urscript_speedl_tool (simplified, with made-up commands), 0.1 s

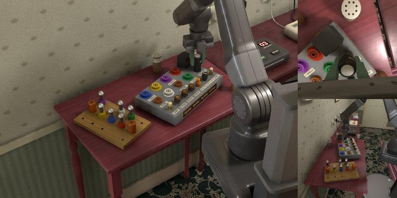R 158 1136 1633, 0 100 0, 96 0 27, 32. Camera 2025, -2 63 78, 100 3 0

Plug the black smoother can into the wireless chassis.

speedl(in_tool([0.000, 0.000, 0.000, 0.00, 0.00, 0.00]), a=5)
rq_move(155)
